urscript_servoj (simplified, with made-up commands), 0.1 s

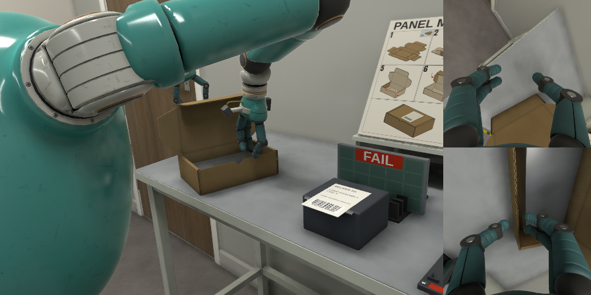R joints 112 48 -98 98 102 -56 -5, 491 -36 894, 5 21 -98, 27 94 21, 25, tips 0 -22 145, 12 20 146, -12 21 146. L joints 87 76 -65 95 -96 73 3, 587 311 965, 34 -6 -94, 74 -60 30, 52, tips 0 35 145, 12 -34 147, -12 -34 147. Torso joints 451. Base. Camera -133 -676 1192, 61 73 -31, 75 -66 -9
right: servoj([1.9537, 0.8352, -1.7185, 1.7091, 1.7881, -0.9858, -0.0856])
right: rq_move(204)
right: set_thumb([0.000, -0.022, 0.145])
right: set_index([0.012, 0.020, 0.146])
right: set_middle([-0.012, 0.021, 0.146])
left: servoj([1.5179, 1.3346, -1.1267, 1.6632, -1.6694, 1.2675, 0.0491])
left: rq_move(150)
left: set_thumb([0.000, 0.035, 0.145])
left: set_index([0.012, -0.034, 0.147])
left: set_middle([-0.012, -0.034, 0.147])
set_torso([0.451])
set_base([0.000, 0.000, 0.0000])

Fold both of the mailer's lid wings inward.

right: servoj([1.9374, 0.8221, -1.7218, 1.6960, 1.7757, -0.9752, -0.0859])
right: rq_move(202)
right: set_index([0.012, 0.021, 0.147])
left: rq_move(149)
set_base([0.000, 0.000, 0.0001])
